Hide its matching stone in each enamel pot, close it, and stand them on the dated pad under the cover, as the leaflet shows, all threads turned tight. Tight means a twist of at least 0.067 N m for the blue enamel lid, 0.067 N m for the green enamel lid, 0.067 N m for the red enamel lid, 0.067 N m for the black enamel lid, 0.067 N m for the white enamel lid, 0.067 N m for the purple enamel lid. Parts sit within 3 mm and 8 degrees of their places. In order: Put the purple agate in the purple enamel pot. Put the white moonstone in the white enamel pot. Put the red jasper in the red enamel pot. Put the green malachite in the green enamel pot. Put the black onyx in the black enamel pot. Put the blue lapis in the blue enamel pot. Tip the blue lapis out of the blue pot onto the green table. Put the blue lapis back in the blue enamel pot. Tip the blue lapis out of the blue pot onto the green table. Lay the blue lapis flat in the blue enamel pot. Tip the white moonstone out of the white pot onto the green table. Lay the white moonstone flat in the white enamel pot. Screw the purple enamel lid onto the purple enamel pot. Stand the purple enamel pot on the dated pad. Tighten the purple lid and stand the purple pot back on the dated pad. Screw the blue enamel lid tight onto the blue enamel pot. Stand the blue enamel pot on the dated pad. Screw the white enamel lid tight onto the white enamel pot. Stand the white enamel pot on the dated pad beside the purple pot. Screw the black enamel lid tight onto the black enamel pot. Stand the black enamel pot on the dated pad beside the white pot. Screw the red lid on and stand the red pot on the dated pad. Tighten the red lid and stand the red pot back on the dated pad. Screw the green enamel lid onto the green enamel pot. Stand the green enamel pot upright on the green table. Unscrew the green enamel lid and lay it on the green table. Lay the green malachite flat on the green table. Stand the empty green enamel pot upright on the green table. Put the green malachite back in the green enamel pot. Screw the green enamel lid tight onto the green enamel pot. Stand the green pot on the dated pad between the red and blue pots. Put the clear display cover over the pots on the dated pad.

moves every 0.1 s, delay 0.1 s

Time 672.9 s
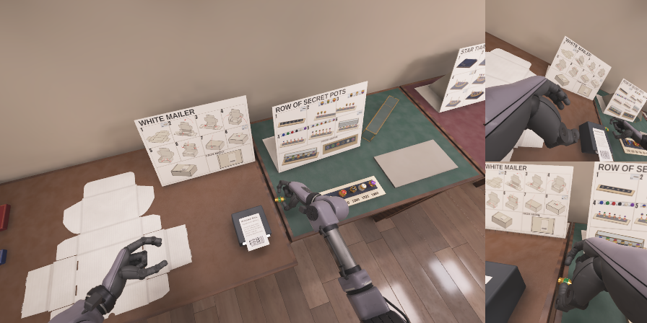C561 R539708326446584495488498599017t516526608i523573609m505544574r489540565l473538559e579653225 L444660270584543533546477414048t515485624i523422625m505422625r489460566l473462559e430643152 E483560

Rt500505498i499490497m500500498r500500498l500500499
R500501500t500497501i500500501m500500501r500499500l500499501
Rt500496501m500500501
Rr500500502
hold
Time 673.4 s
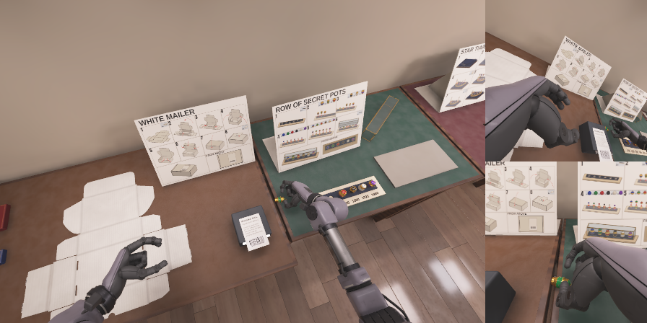C561 R540711328443582498497500600016t516525608i523568609m505543574r489540565l473537559e579653226 L444660270584543533546477414048t515485624i523422625m505422625r489460566l473462559e430643152 E483560

hold
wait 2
R499504500
R498508500
R497512500
R496512499
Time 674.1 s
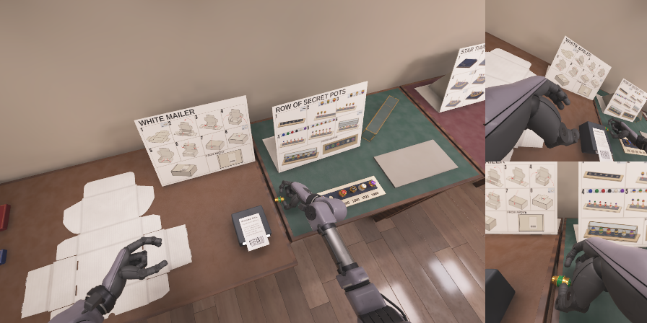C561 R540713328443582498497500600018t516523608i523570610m505543574r489540566l473537560e578653226 L444660270584543533546477414048t515485624i523422625m505422625r489460566l473462559e430643152 E483560

R496511499
R496509500
R497507500
R498505500
hold
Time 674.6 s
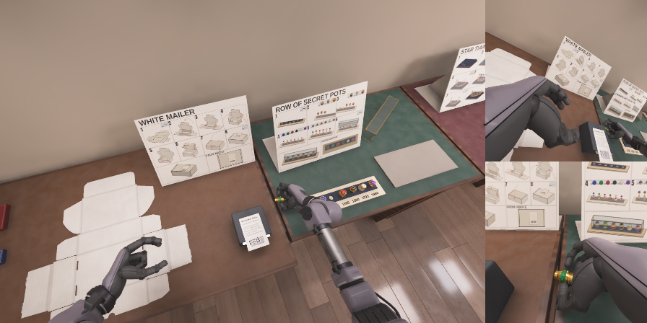C561 R538717328443582498497500600018t516523608i523570610m505543574r489540566l473537560e576653228 L444660270584543533546477414048t515485624i523422625m505422625r489460566l473462559e430643152 E483560

hold
hold
R499500500t500503500i500496500
Rt500507500i500493500
Rt500510500i499490500
Rt500508500i500495500
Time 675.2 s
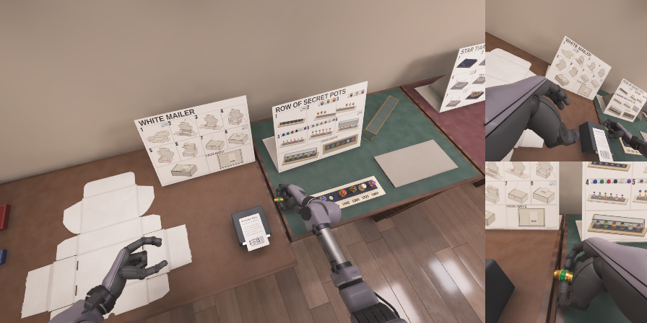C561 R538718328443582498497500600009t516529608i522563610m505543574r489540566l473537560e575653228 L444660270584543533546477414048t515485624i523422625m505422625r489460566l473462559e430643152 E483560

Rt500495500i500499500
Rt501498498i500496497m500500499r500500499l500500499
Rt501502497i500493496m500500497r500500497l500500497
Rt501508497i500491495
Ri499493497m500500497r500500497l500500497
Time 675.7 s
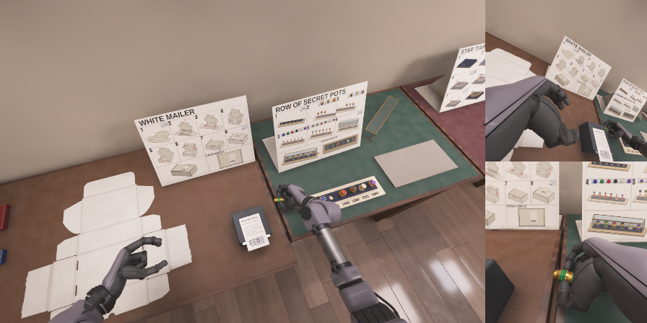C561 R538718328443582498497500600009t516528607i522560609m505543572r489540564l473537558e575653228 L444660270584543533546477414048t515485624i523422625m505422625r489460566l473462559e430643152 E483560

Rt500509497i499490496m500500497r500500497l500500498
Rm500500497r500500497l500500498
Rt501506499i499493497m500500497r500500497l500500498
Rt502503500i500495498m500500497r500501497l500500498
R500499500m500500497l500501498
